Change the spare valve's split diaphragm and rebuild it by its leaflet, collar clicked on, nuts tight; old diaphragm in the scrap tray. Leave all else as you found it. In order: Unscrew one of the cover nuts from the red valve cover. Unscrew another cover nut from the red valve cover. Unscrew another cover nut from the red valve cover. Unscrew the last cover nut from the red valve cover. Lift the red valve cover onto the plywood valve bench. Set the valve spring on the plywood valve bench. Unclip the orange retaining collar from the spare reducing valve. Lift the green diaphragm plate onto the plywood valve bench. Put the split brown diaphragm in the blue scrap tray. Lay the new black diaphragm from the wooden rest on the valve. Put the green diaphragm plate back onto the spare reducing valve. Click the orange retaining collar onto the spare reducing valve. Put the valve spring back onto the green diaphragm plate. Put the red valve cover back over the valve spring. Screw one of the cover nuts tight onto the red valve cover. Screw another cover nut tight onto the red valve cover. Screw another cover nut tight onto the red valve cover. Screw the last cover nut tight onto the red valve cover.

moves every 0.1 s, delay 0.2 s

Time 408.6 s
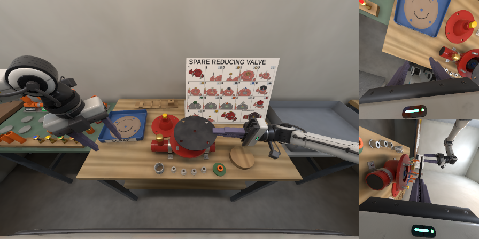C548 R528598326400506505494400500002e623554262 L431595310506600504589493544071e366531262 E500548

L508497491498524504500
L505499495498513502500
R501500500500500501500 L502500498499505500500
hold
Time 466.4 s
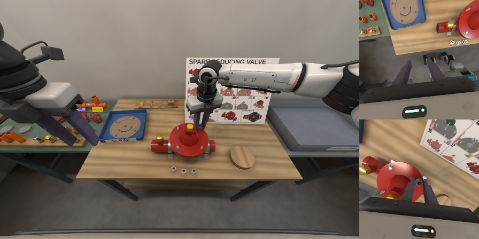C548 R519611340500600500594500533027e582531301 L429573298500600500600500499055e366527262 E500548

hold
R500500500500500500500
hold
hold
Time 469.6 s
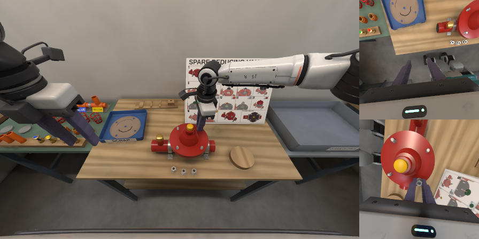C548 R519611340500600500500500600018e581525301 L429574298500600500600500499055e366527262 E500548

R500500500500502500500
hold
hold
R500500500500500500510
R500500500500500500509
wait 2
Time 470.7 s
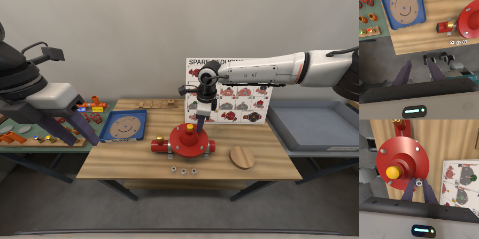C548 R519611340500600500520500598027e580523301 L429574298500600500600500499055e366527262 E500548

R500500500500454500500
R500500500500444500500
R500500500500442500500
R500501500500442500500
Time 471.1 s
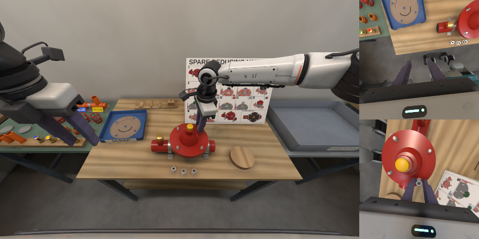C548 R519611340500600500474500597027e581524301 L429574298500600500600500499055e366527262 E500548

R500500500500442500500
R500500500500442500500
R500500501500442500500e500501500
R501500500500442500500
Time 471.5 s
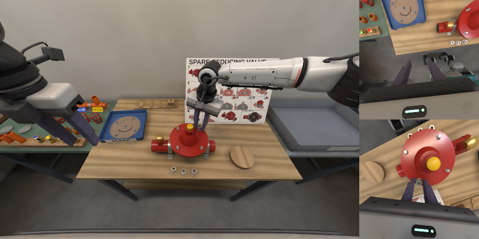C548 R519611340500600500409500542027e581527301 L429574298500600500600500499055e366527262 E500548

R500500500500441500500
R500500500500441500500
R500500500500442500500
R500500500500442500500
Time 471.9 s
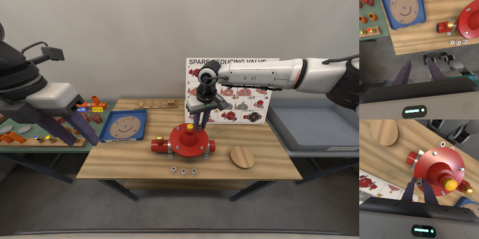C548 R519611340500600500405500468027e581528301 L429574298500600500600500499055e366527262 E500548

R500500500500442500500
R500500500500442500500e500499500
R500500500500442500500
R500500500500442500500
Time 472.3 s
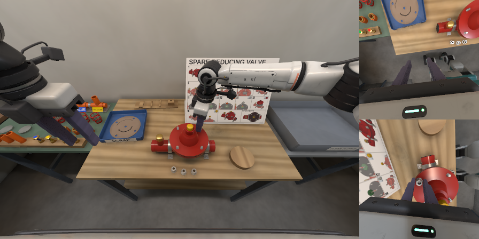C548 R519611340500600500474500403027e582530301 L429574298500600500600500499055e366527262 E500548

R500500500499442500500
R500500500499441500500
R500500500500441500500
R500500500500442500500
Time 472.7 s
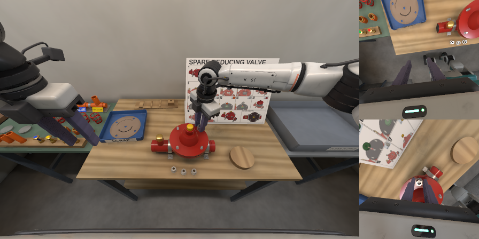C548 R520611340500600500548500412027e582530301 L429574298500600500600500499055e366527262 E500548

R500500500500442500500
R500500500500442500500
R500500500500446500500e500500500
R500500500500466500500
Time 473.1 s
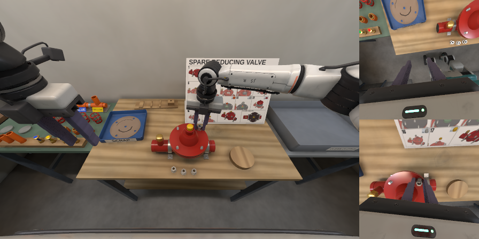C548 R520611340500600500600500491027e582532301 L429574298500600500600500499055e366527262 E500548

R500500500500487500500
hold
hold
R500500500500501500473
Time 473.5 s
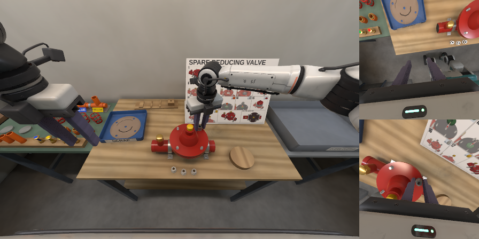C548 R520612340500600500595500532027e583532301 L429574298500600500600500499055e366527262 E500548

hold
hold
hold
hold
hold
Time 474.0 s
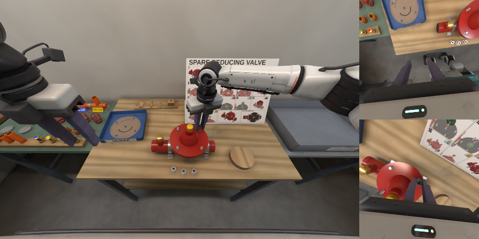C548 R519612340500600500595500532018e583533301 L429574298500600500600500499055e366527262 E500548

R500500500500504500500
R500500500500524500500
R500500500500546500500
R500500500500556500500e499495500
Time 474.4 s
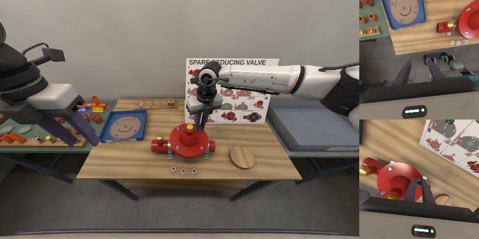C548 R519612340500600500597500525018e583533301 L429574298500600500600500499055e366527262 E500548

R500500500500558500500
R500500500500558500500
R500500500500558500500
R500500500500558500500
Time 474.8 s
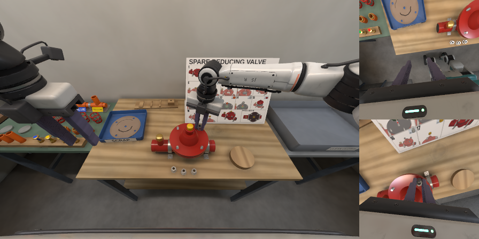C548 R520611340500600500584500446018e582531301 L429573298500600500600500499055e366527262 E500548

R499500500500559500500
R499500500500559500500
R499500500500558500500e499496500
R500500500500558500500
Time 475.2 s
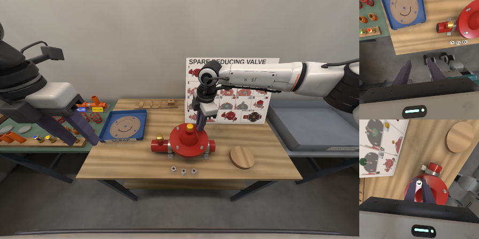C548 R519611340500600500513500401018e582530301 L429573298500600500600500499055e366527262 E500548

R500500500500558500500
R499500500500558500500
R499500501500559500500e498494500
R499500501500559500500
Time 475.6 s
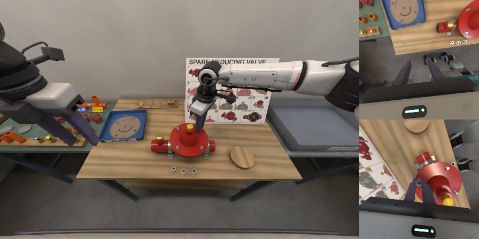C548 R520612340500600500432500426018e582529301 L429574298500600500600500499055e366527262 E500548

R500500501500558500500
R500500501500558500500
R500500501500558500500
R500500501500559500500
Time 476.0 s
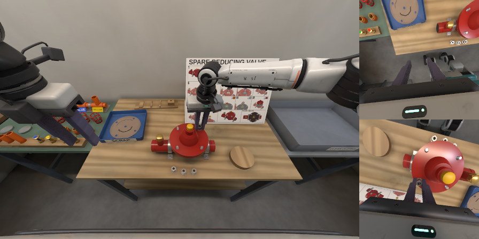C548 R519612340500600500400500504018e581528301 L429574298500600500600500499055e366527262 E500548

R500500501500559500500
R500500501500558500500e497492500
R500500501500558500500
R500500501500559500500
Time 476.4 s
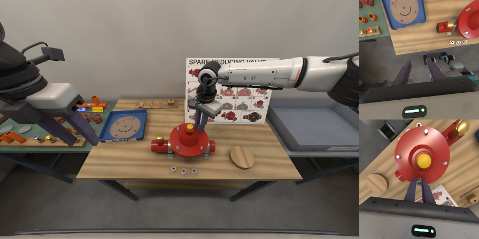C548 R519612340500600500439500580018e581527301 L429574298500600500600500499055e366527262 E500548

R500500500500555500500
R500500500500534500500
R500500500500512500500
hold
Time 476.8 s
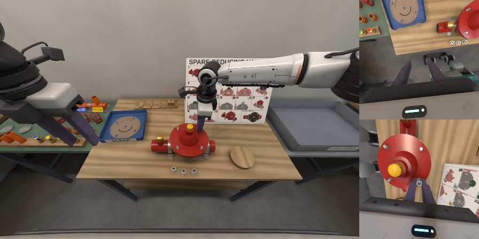C548 R519612340500600500516500599018e580524301 L429574298500600500600500499055e366527262 E500548

hold
R500500500500500500510
R500500500500500500509
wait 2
R500500500500496500500
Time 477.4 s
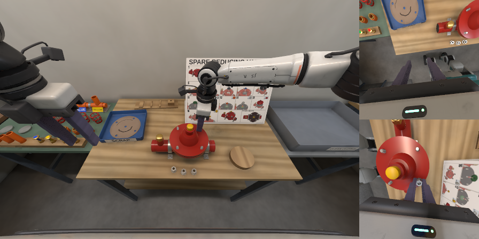C548 R519612340500600500520500598021e580524301 L429574298500600500600500499055e366527262 E500548

R500500500500476500500
R500500500500454500500
R500500500500444500500
R500500500500442500500
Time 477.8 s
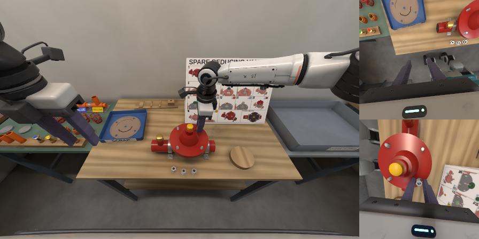C548 R519612340500600500505500600027e580524301 L429574298500600500600500499055e366527262 E500548

R500500500500441500500
R500500500500442500500
R500500500500442500500
R500500500500442500500e500500500
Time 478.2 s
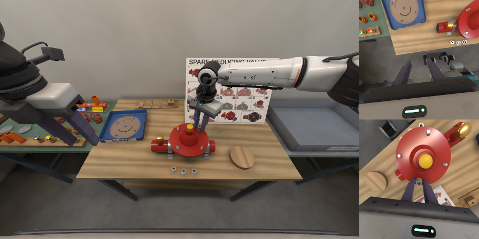C548 R519612340500600500421500561027e581527301 L429574298500600500600500499055e366527262 E500548

R501501500500442500500
R500500500500441500500
R500500500500441500500
R500500500500442500500
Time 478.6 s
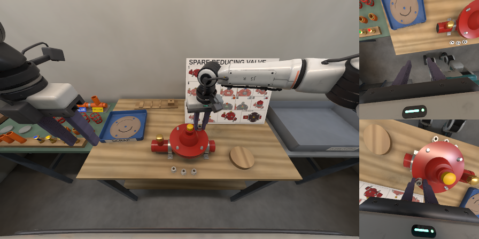C548 R520612340500600500402500479027e581528301 L429574298500600500600500499055e366527262 E500548

R500500500500442500500
R500500500500442500500
R500500500499442500500
R500500500499442500500
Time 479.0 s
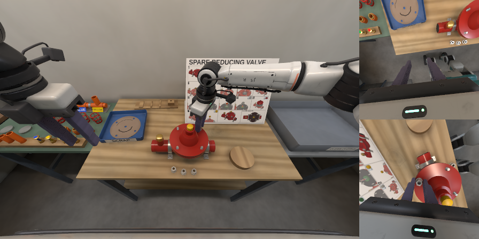C548 R519612340500600500454501411027e582530301 L429574298500600500600500499055e366527262 E500548

R500500500500442500500e500500500
R500500500500442500500
R500500500500442500500
R500500500500441500500
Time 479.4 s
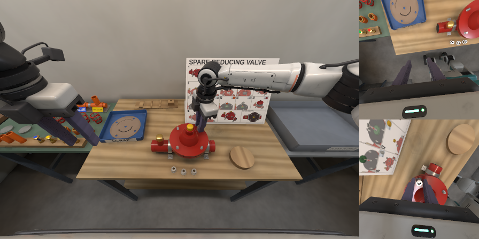C548 R519612340500600500538500407027e582531301 L429574298500600500600500499055e366527262 E500548

R500500500500441500500
R500500500500442500500
R500500500500442500500e500499500
R500500500500446500500
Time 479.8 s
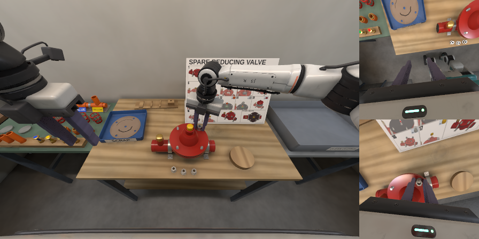C548 R519612340500600500595500470027e582532301 L429574298500600500600500499055e366527262 E500548

R499500500500466500500
hold
R500500500500498500500
hold
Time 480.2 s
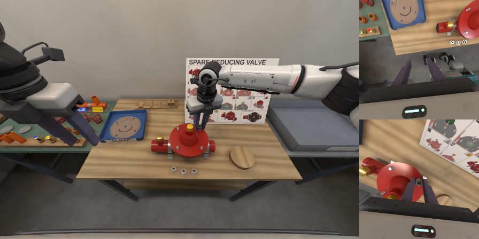C548 R519612340500600500595500531027e583532301 L429574298500600500600500499055e366527262 E500548

hold
R500500500500500500473
hold
hold
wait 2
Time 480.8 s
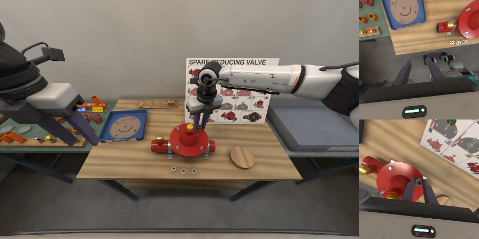C548 R519612340500600500595500532020e583532301 L429574298500600500600500499055e366527262 E500548

hold
R500500500500504500500
R500500500500522500500
R500500500500542500500
R500500500500552500500
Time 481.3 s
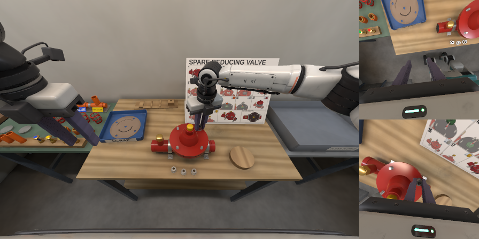C548 R519612340500600500595500530018e583532301 L429574298500600500600500499055e366527262 E500548

R500500500500554500500
R500500500500553500500e499495500
R500500500500553500500
R500500500500554500500
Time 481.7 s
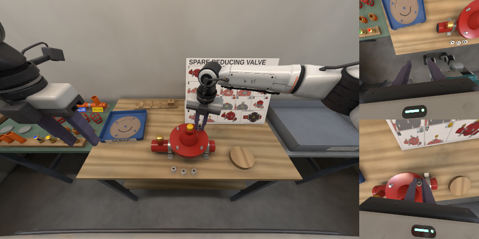C548 R520612340500600500592500461018e583532301 L429574298500600500600500499055e366527262 E500548

R500500500500554500500
R499500500500553500500
R499500500500553500500
R499500500500554500500
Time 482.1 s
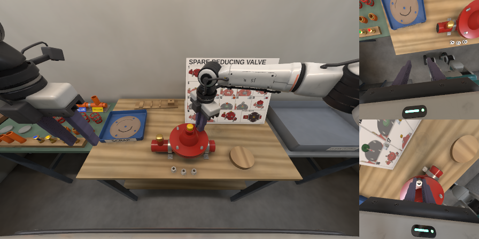C548 R520612340500600500536500407018e582530301 L429574298500600500600500499055e366527262 E500548

R499500500500554500500e499496500
R499500500500553500500
R499500500500553500500
R499500501500554500500
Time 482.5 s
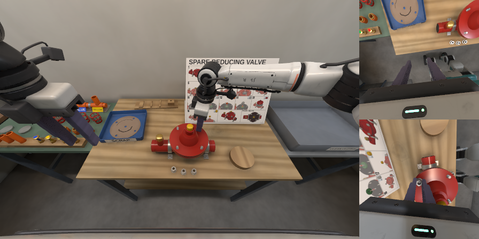C548 R519612340500600500458500409018e582530301 L429574298500600500600500499055e366527262 E500548

R500500501500554500500e499496500
R500500501500553500500
R500500501500552500500
R500500501500546500500
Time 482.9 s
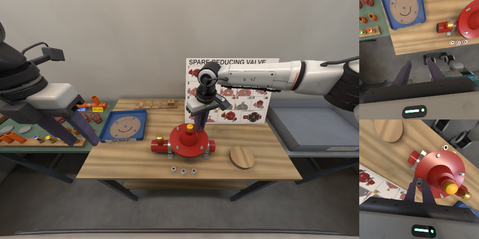C548 R519612340500600500406500467018e581529301 L429574298500600500600500499055e366527262 E500548

R500500501500538500500
R500500501500531500500
R500500501500525500500
R500500501501517500500
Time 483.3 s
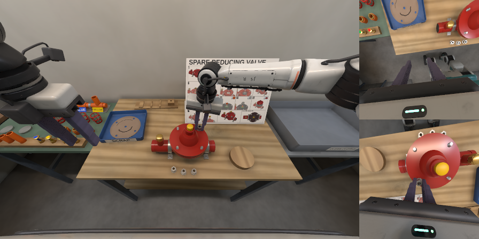C548 R519612340500600500406500534018e581528301 L429574298500600500600500499055e366527262 E500548

R500500501501510500500
R500500501500507500500
R500500501500507500500
R500500500500507500500e499497500
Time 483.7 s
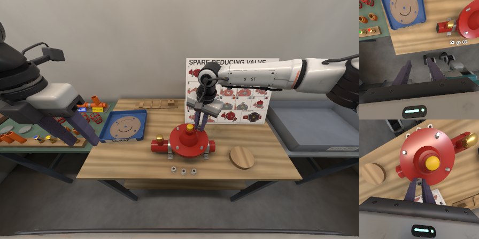C548 R519612340500600500417500556018e581528301 L429574298500600500600500499055e366527262 E500548

R500500500500507500500
R500500500500500500500
hold
hold
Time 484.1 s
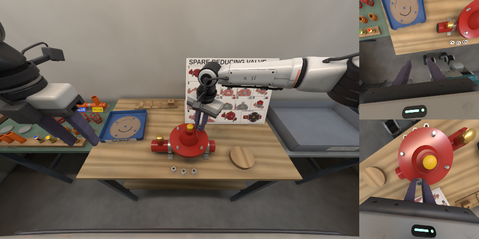C548 R520612340500600500422500562018e581527301 L429574298500600500600500499055e366527262 E500548

hold
hold
R500500500500499500510
R500500500500499500509
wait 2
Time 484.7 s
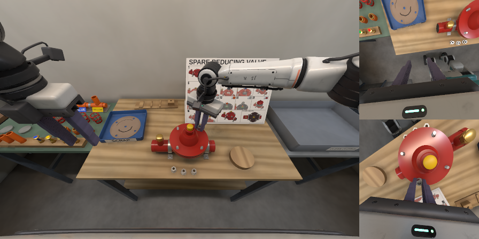C548 R520612340500600500421500561018e581527301 L429574298500600500600500499055e366527262 E500548

hold
R500496500
R500491500
R501484498500497500500
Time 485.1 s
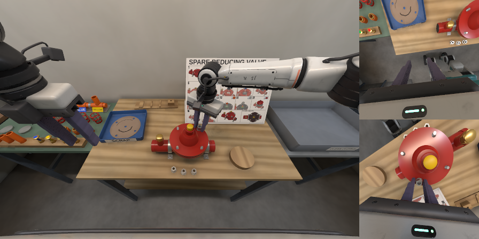C548 R520612340500600500420500561027e581527301 L429574298500600500600500499055e366527262 E500548

R503477496500493500500
R508479490500481500500
R512486482500467500500
R514493476500457500500
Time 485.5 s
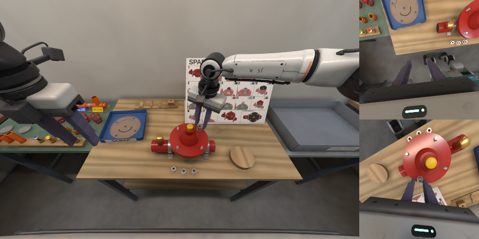C548 R520604339500600500416500554027e583524300 L429574298500600500600500499055e366527262 E500548

R514497474500451500500
R510499471499447500500
R504500470499446500500
R498501469500446499500e507499496
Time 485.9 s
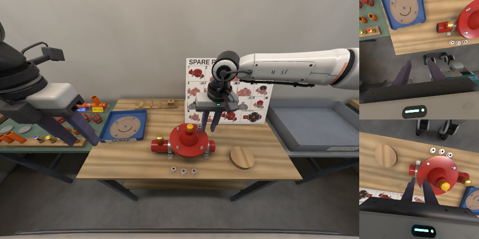C548 R526601328500600500401500490027e592522296 L429574298500600500600500499055e366527262 E500548

R493501469500447499500e501498499
R487500471499448500500e496499502
R483500474499449500500
R479501477500449500500
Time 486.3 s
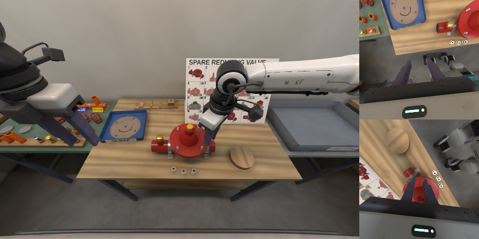C548 R525602315500600501438501421027e596523294 L429574298500600500600500499055e366527262 E500548

R475502479500447500500
R471503481499446500500
R469504484499445500500e470503513
R471506486499446500500e473502511
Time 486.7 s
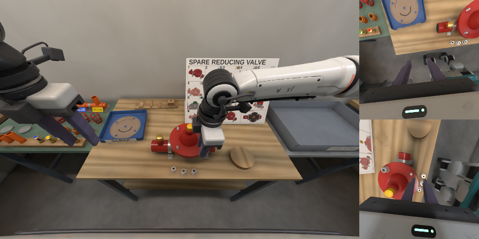C548 R515602305500600501513501401027e590523297 L429574298500600500600500499055e366527262 E500548

R475510487500447500500
R482516491500448501500
R489521495500450501500
R495527498500457500500
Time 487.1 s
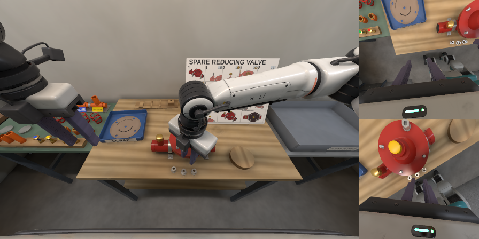C548 R503605299500600500581500441027e578525302 L429574298500600500600500499055e366527262 E500548

R498531500500466500500
R500536502500479500500
R500539502500490500500
R500533502
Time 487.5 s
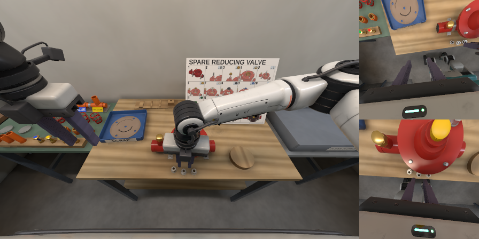C548 R501618299500600500600500495027e574533304 L429574298500600500600500499055e366527262 E500548

R500522502
R500512501
hold
hold
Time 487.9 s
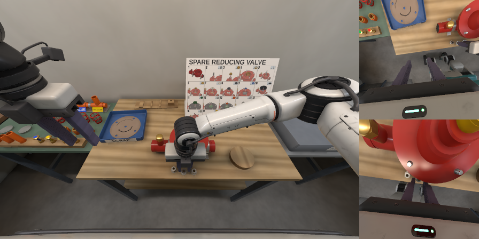C548 R501630299500600500600500500027e572540304 L429574298500600500600500499055e366527262 E500548

hold
R500503500500500500504
R500508500
R500514499
R500517499
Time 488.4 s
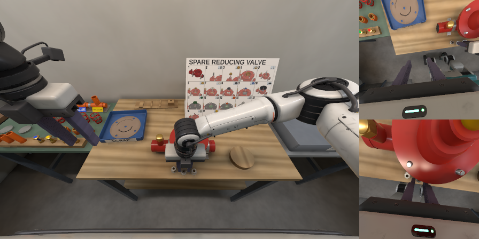C548 R501631299500600500600500500027e572541304 L429574298500600500600500499055e366527262 E500548

R499515500e496506500
R499510500e498503500
R500505500e499501500
hold
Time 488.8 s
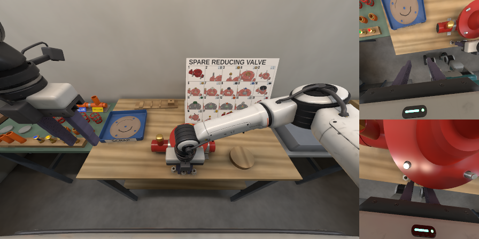C548 R501638299500600500600500500031e571545304 L429574298500600500600500499055e366527262 E500548

hold
hold
R500499500500499500469
hold
hold
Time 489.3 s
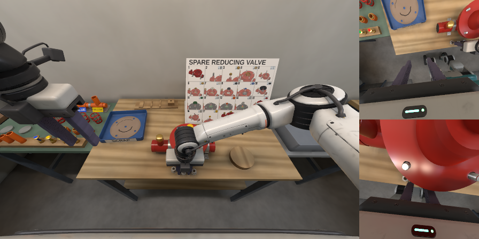C548 R501639299500600500600500500031e571545304 L429574298500600500600500499055e366527262 E500548

hold
hold
hold
R500496500
R500488500
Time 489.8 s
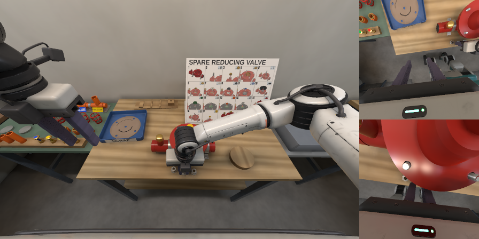C548 R501639299500600500600500501018e571545304 L429574298500600500600500499055e366527262 E500548

R500475500
R500462499
R500452499
R499447499
